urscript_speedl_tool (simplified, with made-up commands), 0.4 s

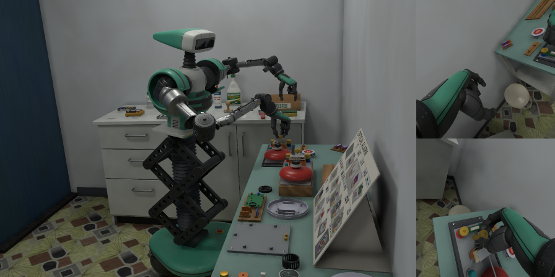R 306 572 1974, 0 100 0, 87 0 50, 15, tips 16 32 124, 23 61 125, 7 63 124, -10 40 62, -21 39 57. L 403 454 2263, 1 100 0, -83 1 55, 41, tips 15 -9 125, 15 -85 126, 6 -43 74, -10 -40 66, -21 -39 59. Base. Camera 648, -2 28 96, 100 7 0

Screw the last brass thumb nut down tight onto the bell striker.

right: speedl(in_tool([0.005, 0.004, 0.000, 0.00, 0.01, 1.30]), a=5)
right: rq_move(255)
right: set_thumb([0.000, 0.000, 0.000])
right: set_index([0.000, 0.000, 0.000])
right: set_middle([-0.001, -0.003, -0.001])
right: set_ring([0.000, 0.000, -0.007])
right: set_little([-0.001, 0.001, -0.006])
left: speedl(in_tool([0.000, 0.000, 0.000, 0.00, 0.00, 0.00]), a=5)
left: rq_move(148)
left: set_thumb([0.000, 0.000, 0.000])
left: set_index([0.000, 0.000, 0.000])
left: set_middle([0.000, 0.000, 0.000])
left: set_ring([0.000, 0.000, 0.000])
left: set_little([0.000, 0.000, 0.000])
set_base([0.000, 0.000, 0.000])
